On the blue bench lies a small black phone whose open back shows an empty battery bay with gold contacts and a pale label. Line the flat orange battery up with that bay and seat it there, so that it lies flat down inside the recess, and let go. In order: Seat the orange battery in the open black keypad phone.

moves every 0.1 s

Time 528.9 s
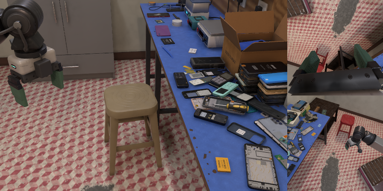C533 R434598403500600500563500578094e410555402

R500499499500500500496
R503499499500499500500
R507500498500497500495
R517501497500494500500
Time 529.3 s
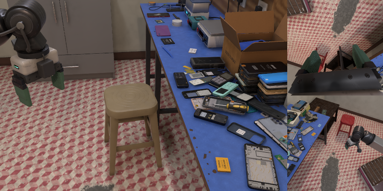C533 R436599403500600500560500580086e411555402

R528503496500490500497
R540505495500484500500
R548507494500479500496
R553507493500475500500
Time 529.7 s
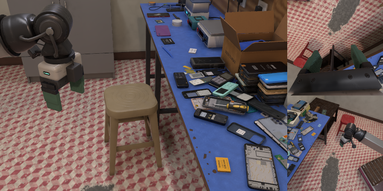C533 R453601401500600500540500592079e426557401

R554507493501473500496
R554508493501471500500
R554509494500469500496
R555509494500468499500
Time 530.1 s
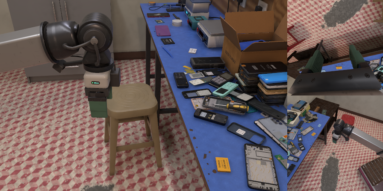C533 R475605399499600500499500600071e448560399

R554508494500467499496
R554509493500466500500
R554510493500466500497
R554511493500466500500
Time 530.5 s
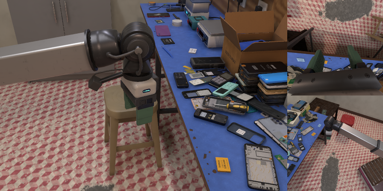C533 R498610397500600500453500588064e470564397

R553511494500466499496
R554512494500467499500
R553513494500468500496
R553514494500469500500
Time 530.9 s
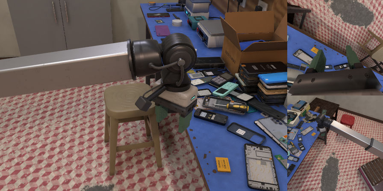C533 R519616394499600500419500558056e492569395

R552515494500470500496
R551518494500472499500
R550521494500474499500
R545522495500478500500
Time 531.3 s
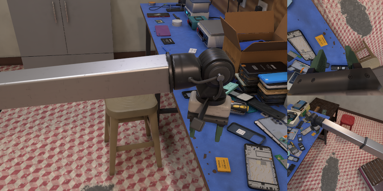C533 R538623393500600500404500527052e513576393

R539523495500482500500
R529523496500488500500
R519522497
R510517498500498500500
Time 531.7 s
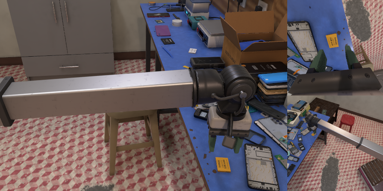C533 R551634391500600500400500509052e526585392

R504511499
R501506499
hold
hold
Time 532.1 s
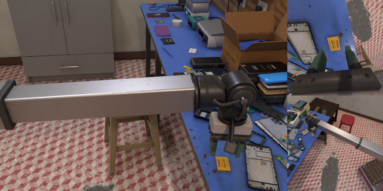C533 R552636391500600500400500508052e527588392

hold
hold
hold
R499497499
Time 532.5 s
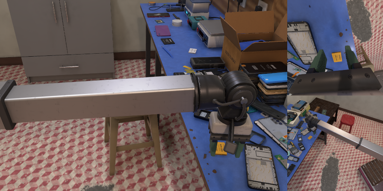C533 R552636391500600500400500508052e527588392

hold
R499497499
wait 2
R500498500
R500498505
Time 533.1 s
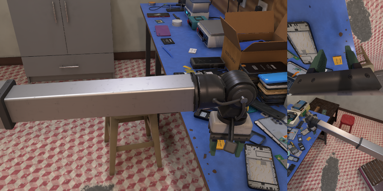C533 R552636391500600500400500508052e527588392

R501499512
R503499524
R505499532
R505499535
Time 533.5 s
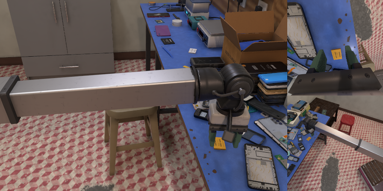C533 R553636402500600500400500508052e528588400

R504499530
R502499521501501499500
R501498513
R500498505
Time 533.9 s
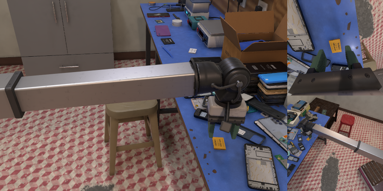C533 R554636409500600500400500509052e529588408

R500498502
hold
hold
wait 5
R500503499
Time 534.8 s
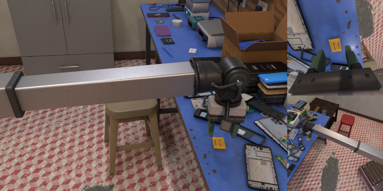C533 R554636410500600500400500509052e529588409

R500507500500500500493
R499513501
R499516502500500500493
R499516501
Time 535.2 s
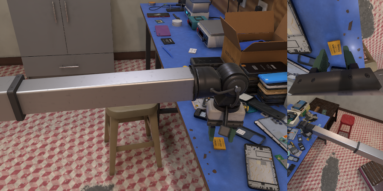C533 R554642410500600500400500509043e529593410

R500512500
R500508499
R500505499
hold
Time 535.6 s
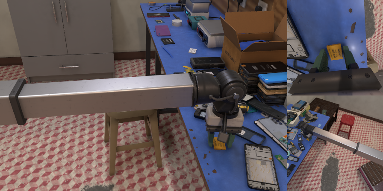C533 R554646410500600500400500509043e529597410

hold
R499499499500500500493
hold
hold
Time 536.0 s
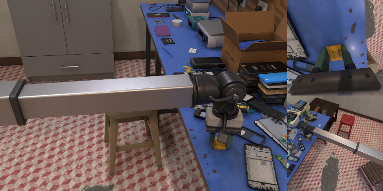C533 R554646410500600500400500509036e529597410

R500498500500500500493
hold
R500498499500500500493
hold
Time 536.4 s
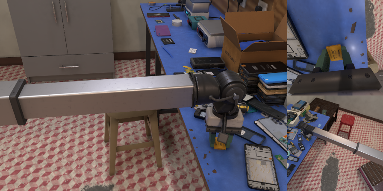C533 R554646410500600500400500509033e529597410

hold
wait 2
R499498500
R499498501
hold
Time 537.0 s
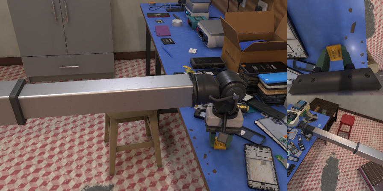C533 R554646411500600500400500509033e529597410

hold
hold
R500494499
R500490500500501500500
R499482504500509500500
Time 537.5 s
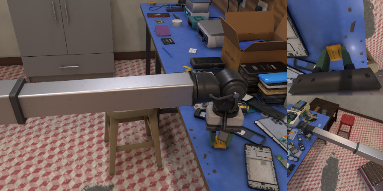C533 R554645411500600500400500510033e529596410

R499477508500518500500
R498475513500526500500
R498477516500531500500
R497482519500534500500
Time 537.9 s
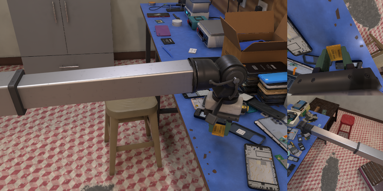C533 R554636416500600500409500541033e529588415

R497486520500534500500
R497490521501534500500
R498491520501534500500
R498493520500535500500
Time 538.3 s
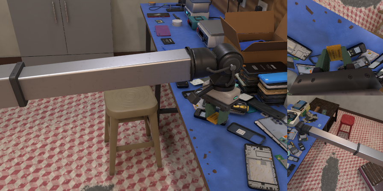C533 R553632424500600500439500579033e528584422

R497494520500535500500
R497496521500535500500
R497497521500534500500
R497499523500534500500
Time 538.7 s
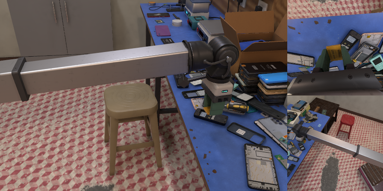C533 R552631433500600500483500599033e527583431

R497501523500534500500
R497505523501535500500
R497509523500533500500
R498513519500526500500
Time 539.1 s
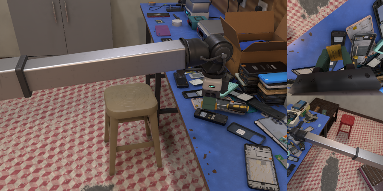C533 R551633441500600500525500597033e526585439

R498515514500518500500
R499513506501510500500
R499508503
R500503500
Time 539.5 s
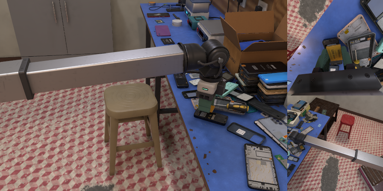C533 R551639447500600501546500589033e526591443

hold
hold
hold
R500497496
R501497492
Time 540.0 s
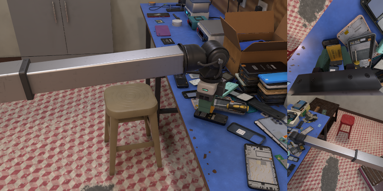C533 R551640446500600501546500589033e526591443

R502498491
R502499493
R501499496
R500499498499501499500
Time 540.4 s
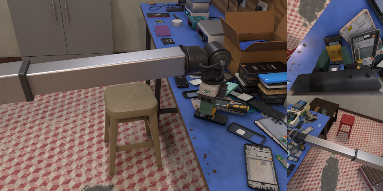C533 R551640444500600501546500589033e527591440

hold
R499498499500500500500
hold
hold
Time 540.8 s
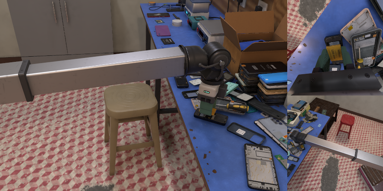C533 R551640443500600500547500589033e526591440

R500501500
R500503500
R500505500
R499504499
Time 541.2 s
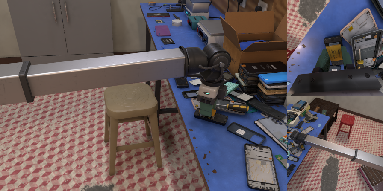C533 R551641444500600500546500589033e526593440

R499504499
R500503499
R500502499
R500501499
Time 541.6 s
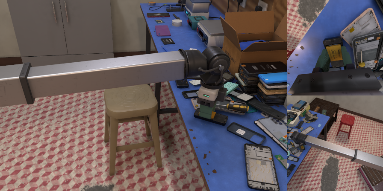C533 R551643444500600500547500589033e526594440

hold
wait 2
R499499500
R499500500
hold
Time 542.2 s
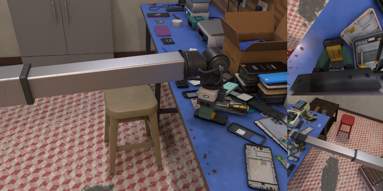C533 R551644444500600500547500589033e526595440

R500499499
hold
hold
R500499499500500500510
R500499499500500500509
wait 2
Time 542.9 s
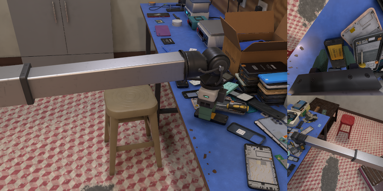C533 R551644444500600500546500589042e526595440

R499497499
R499494499
R499487500500500500528
R499478500
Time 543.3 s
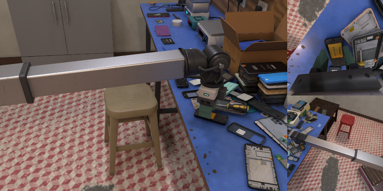C533 R551641444500600500546500589043e526593440

R497470501
R494463502
R491464504
R489469505
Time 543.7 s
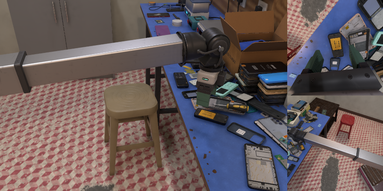C533 R549629445500600500546500589070e524582441

R489477504
R491485503
R495492502
hold
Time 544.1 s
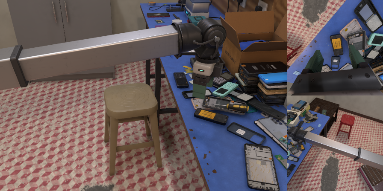C533 R546623446500600500546500589070e521576443

hold
hold
hold
hold
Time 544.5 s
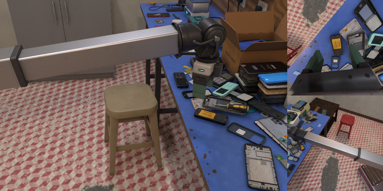C533 R546623447500600500546500589070e521576443

hold
hold
R499498499
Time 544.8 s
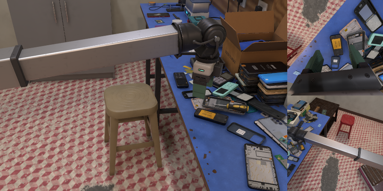C533 R546623447500600500546500589070e521576443

done
